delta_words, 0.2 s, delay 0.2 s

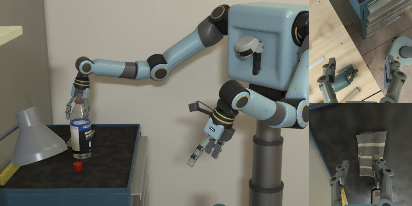R -342 648 2067, -21 98 -4, 97 20 -10, 57. L 124 578 1416, -39 90 17, 56 9 83, 104. Camera 732, -1 27 96, 100 2 0

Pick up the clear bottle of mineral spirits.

R right 7 up 19 near 18 tipnear 2 cw 4 tipleft 1 L right 0
